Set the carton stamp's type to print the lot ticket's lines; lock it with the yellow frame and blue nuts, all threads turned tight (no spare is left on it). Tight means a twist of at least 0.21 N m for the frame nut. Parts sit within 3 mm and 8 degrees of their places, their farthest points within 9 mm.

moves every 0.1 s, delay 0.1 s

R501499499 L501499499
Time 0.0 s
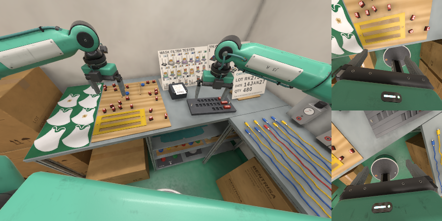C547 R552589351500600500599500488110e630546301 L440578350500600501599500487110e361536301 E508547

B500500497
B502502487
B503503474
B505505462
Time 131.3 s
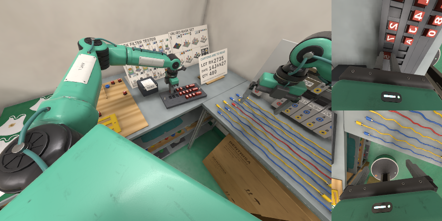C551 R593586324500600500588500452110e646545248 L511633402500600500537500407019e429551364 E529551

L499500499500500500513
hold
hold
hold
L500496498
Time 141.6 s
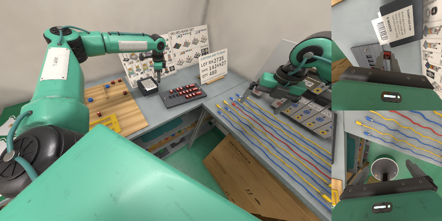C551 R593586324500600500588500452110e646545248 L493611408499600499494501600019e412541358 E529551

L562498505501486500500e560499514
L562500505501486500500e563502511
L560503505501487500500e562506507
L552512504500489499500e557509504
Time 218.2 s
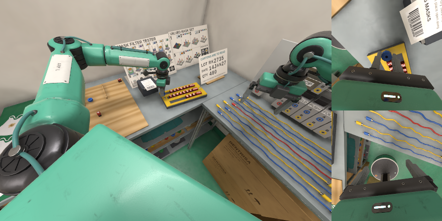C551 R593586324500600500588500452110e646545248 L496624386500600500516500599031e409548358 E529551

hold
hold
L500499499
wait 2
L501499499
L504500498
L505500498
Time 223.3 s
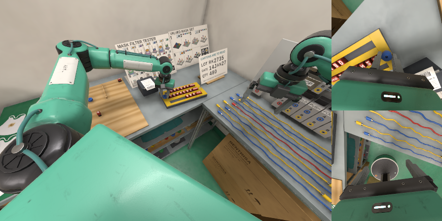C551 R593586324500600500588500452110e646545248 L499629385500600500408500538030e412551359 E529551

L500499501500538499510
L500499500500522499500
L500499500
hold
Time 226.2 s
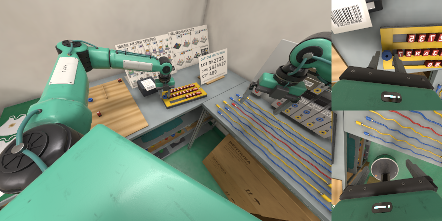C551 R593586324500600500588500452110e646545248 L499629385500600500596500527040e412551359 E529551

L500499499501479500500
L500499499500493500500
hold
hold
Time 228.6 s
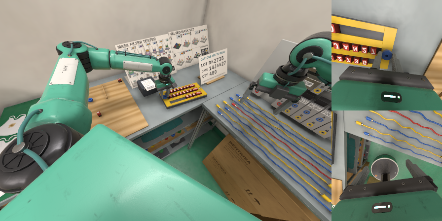C551 R593586324500600500588500452110e646545248 L500629385500600501404501472029e412552359 E529551

L500500497499561500500
L500500497499559500500e502501501
L500500497499550500500
L500500497499539500512
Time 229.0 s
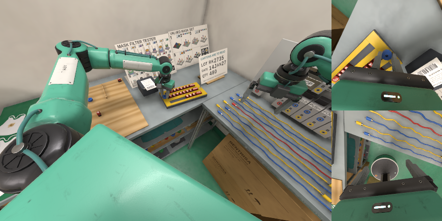C551 R593586324500600500588500452110e646545248 L500629385500600501417500555029e412552359 E529551

L500500497499522500500
hold
L500499500500501500500
L499499499500498500500
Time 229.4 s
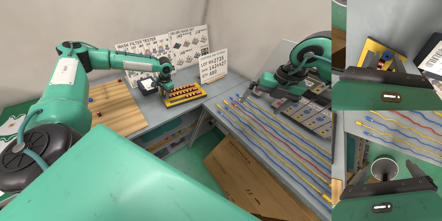C551 R593586324500600500588500452110e646545248 L500629385500600500434500576041e412552359 E529551

L500498499500486500500
L500498499500471500500e503498501
L500499499500456501500
L500499499500445501500
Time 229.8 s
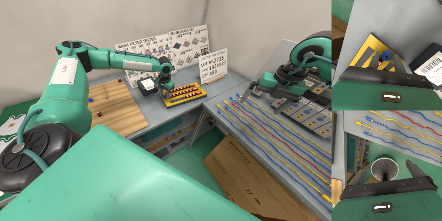C551 R593586324500600500588500452110e646545248 L499629385501600500416500553041e412552359 E529551

L500499499500440501500e502500501
L500499499500439501500
L500499499501440501500e503497501
L500499498501440501500
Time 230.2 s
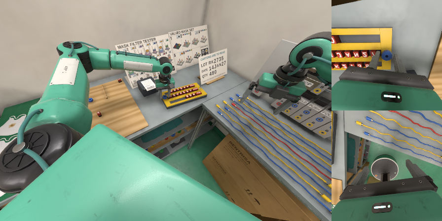C551 R593586324500600500588500452110e646545248 L500629385500600500405500469041e412553359 E529551

L501498499500440500500
L500499499500439500500e503499501
L499500499500439501500
L500499498500440501500
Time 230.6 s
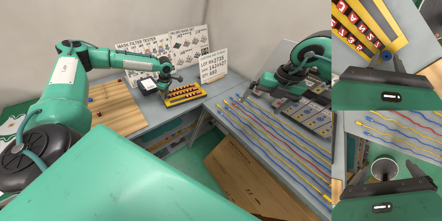C551 R593586324500600500588500452110e646545248 L500629385500600500475500403041e413551359 E529551

L500499499500440500500e503499501
L500499499501440500500
L500498499501440501500
L500499498500439501500
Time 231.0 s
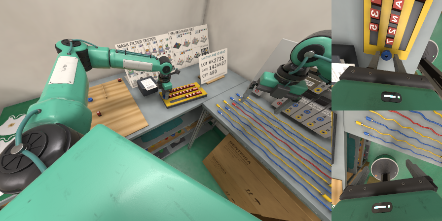C551 R593586324500600500588500452110e646545248 L500628385500600500559500419041e412551359 E529551

L501499499500439500500e502501501
L500499499500440500500
L500499499500440500500e503498501
L500500499500441501500
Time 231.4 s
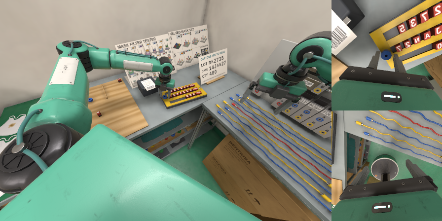C551 R593586324500600500588500452110e646545248 L500629385500600500600500496041e413551359 E529551

L500498499500450501500
L500498499500462500500e503498501
L500499498500478500500
hold
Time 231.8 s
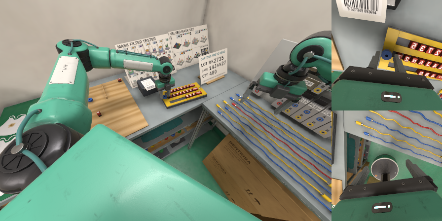C551 R593586324500600500588500452110e646545248 L500629385500600500587500549041e413551359 E529551

hold
hold
L500499499501500500460
L500499500
L500498500
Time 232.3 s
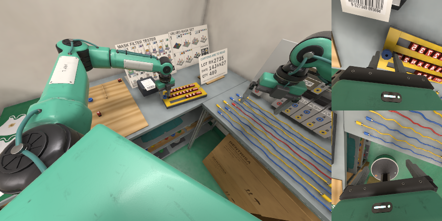C551 R593586324500600500588500452110e646545248 L500629385500600500586500551039e413551359 E529551

hold
L500498500500508500500
L500498500500522499500
L500498500500538499500
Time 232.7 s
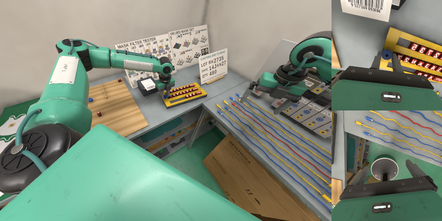C551 R593586324500600500588500452110e646545248 L500629385500600500588500548031e413551359 E529551

L500498500500551499500e503500501
L501498501500558499500
L501498501501560499500
L501498501500561498500e500501500
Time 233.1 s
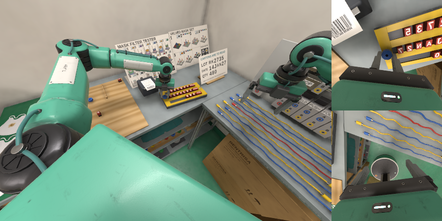C551 R593586324500600500588500452110e646545249 L499629385499600499598501482031e413551360 E529551

L502499501500561498500
L502499500500561498500e503499501
L502499500500561498500
L503499500500562498500
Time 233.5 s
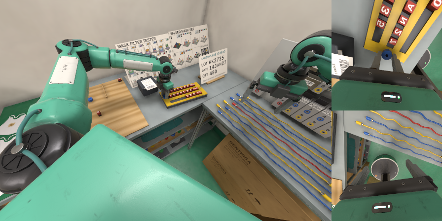C551 R593586324500600500588500452110e646545249 L499629385499600500538501408031e413551359 E529551

L503499499499562499500e502502501
L503499499499562499500
L503499498499561499500
L502499498499561499500e503500501
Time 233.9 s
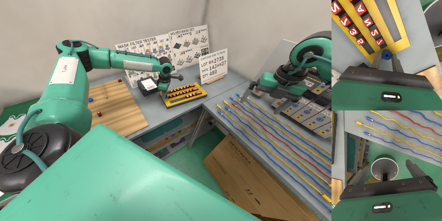C551 R593586324500600500588500452110e646545248 L499629386500600501462501408031e413552359 E529551

L502499497499561499500
L502499497499562499500
L502499497499562499500e502502501
L501499497499561499500
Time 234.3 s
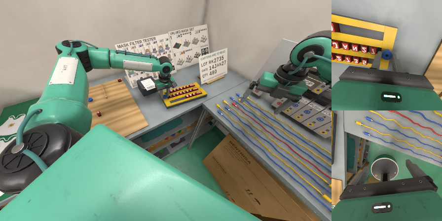C551 R593586324500600500588500452110e646545248 L499629386500600501404500472031e412552359 E529551

L501499496500561499500e503500501
L500499497499556499500e503500501
L500499497499546500500
L499499497499531500510
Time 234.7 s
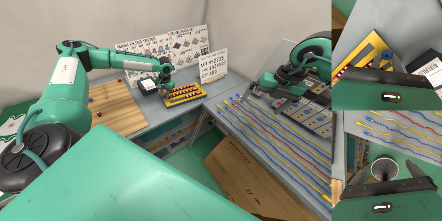C551 R593586324500600500588500452110e646545248 L500629386500600501416500555031e412552359 E529551

L499499497499514499500
hold
L500499499500500500500
L500499499500492500500
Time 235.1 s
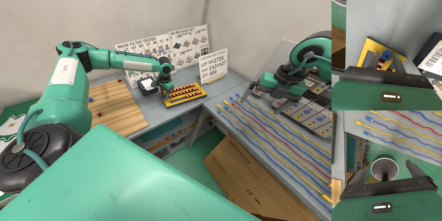C551 R593586324500600500588500452110e646545248 L499629385501600500435500576041e412552359 E529551

L500499499500479500500
L500499499500463501500e503497501
L500498499500450501500
L501498499501443501500
